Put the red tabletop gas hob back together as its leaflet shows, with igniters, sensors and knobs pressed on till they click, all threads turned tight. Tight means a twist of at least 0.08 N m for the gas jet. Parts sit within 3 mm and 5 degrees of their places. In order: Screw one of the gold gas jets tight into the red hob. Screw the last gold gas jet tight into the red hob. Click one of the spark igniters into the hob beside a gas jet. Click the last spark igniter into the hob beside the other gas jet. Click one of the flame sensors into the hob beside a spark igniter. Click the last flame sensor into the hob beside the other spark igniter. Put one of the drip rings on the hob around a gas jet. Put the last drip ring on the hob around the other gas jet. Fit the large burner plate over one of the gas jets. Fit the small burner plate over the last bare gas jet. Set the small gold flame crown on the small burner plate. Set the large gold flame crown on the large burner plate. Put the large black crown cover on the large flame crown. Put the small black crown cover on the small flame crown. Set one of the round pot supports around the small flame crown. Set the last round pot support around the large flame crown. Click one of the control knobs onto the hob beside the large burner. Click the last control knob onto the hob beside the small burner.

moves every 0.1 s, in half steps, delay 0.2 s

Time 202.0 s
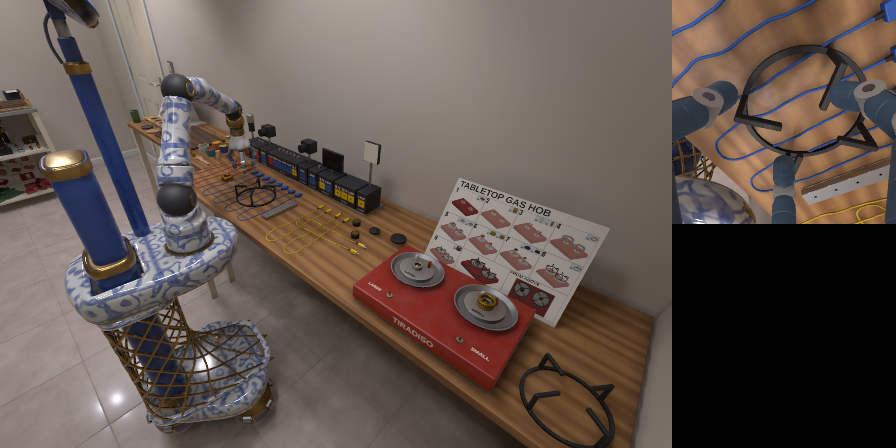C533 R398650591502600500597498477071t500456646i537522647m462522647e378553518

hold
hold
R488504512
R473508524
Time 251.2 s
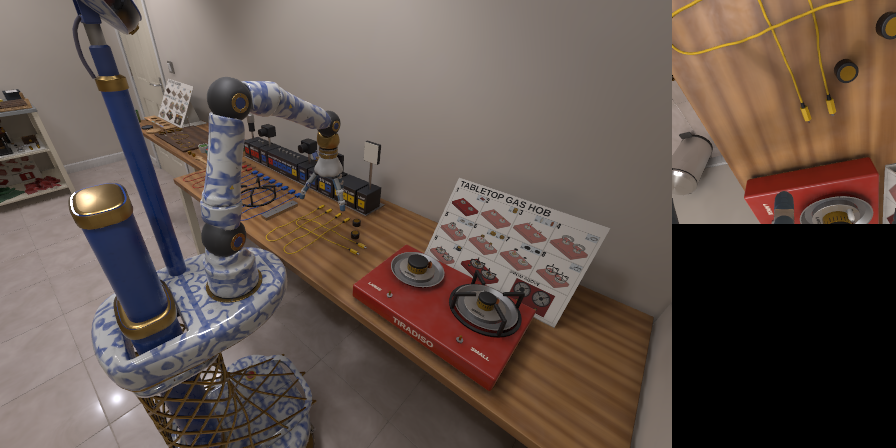C533 R495634496500600500600500501142t500409642i577545643m423544643e442542440

B497519500
B498514500
B499508500
hold
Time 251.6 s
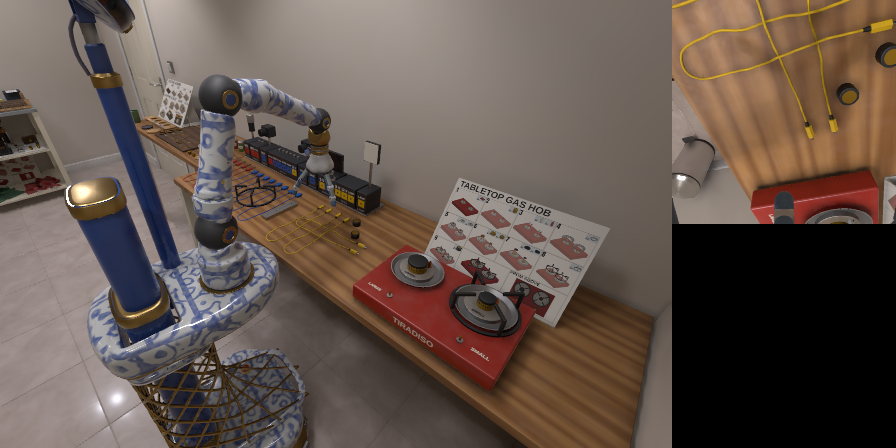C533 R488634502500600500600500501142t500409642i577545643m423544643e434542448

hold
hold
hold
R486504512
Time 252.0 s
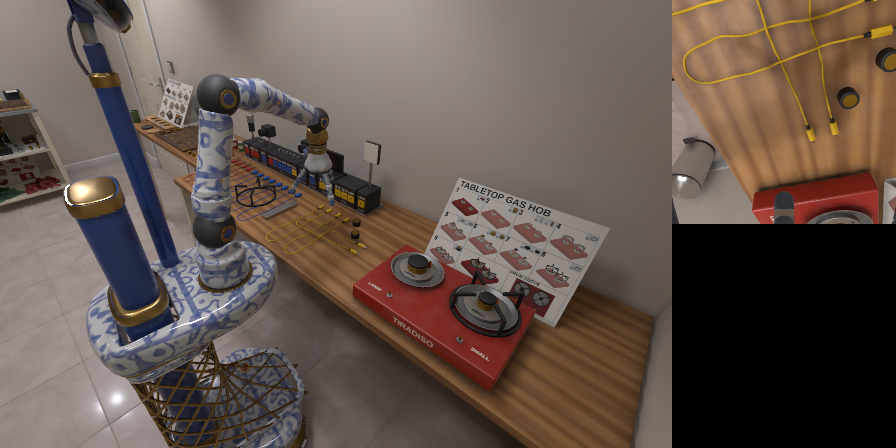C533 R487634503500600500600500501142t500409642i577545643m423544643e433542450

R470506528
R454510545
R441514557
R425518571
